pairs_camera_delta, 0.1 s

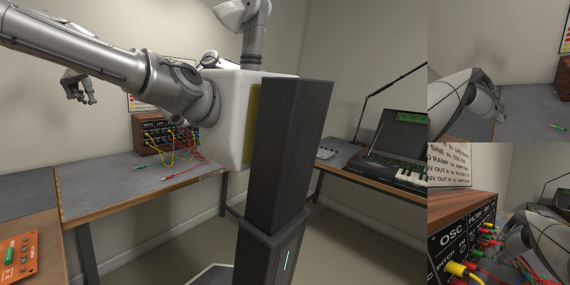R -177 -63 1154, -22 62 75, 77 -37 52, 0, tips 18 39 122, 19 62 124, 7 49 67, -11 47 60. L -470 -144 708, 4 84 54, 93 17 -33, 5, tips 17 -35 122, 18 -66 124, 7 -47 80, -11 -43 71. Base. Camera 451, 6 -95 -32

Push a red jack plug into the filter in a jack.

R: position x=-7 y=-1 z=+5 rotation rx=-0.4 ry=+1.0 rz=+0.0 grip=+1 thumb thumb_x=+1 thumb_y=+13 thumb_z=-5 index index_x=+2 index_y=-13 index_z=-6 middle middle_x=-1 middle_y=+1 middle_z=+0 ring ring_x=+0 ring_y=+0 ring_z=+0 | L: position x=+0 y=+0 z=+0 grip=-1 thumb thumb_x=+0 thumb_y=+0 thumb_z=+0 index index_x=+0 index_y=+0 index_z=+0 middle middle_x=+0 middle_y=+0 middle_z=+0 ring ring_x=+0 ring_y=+0 ring_z=+0 | base forward=+0 left=+0 turn_left=+0.0
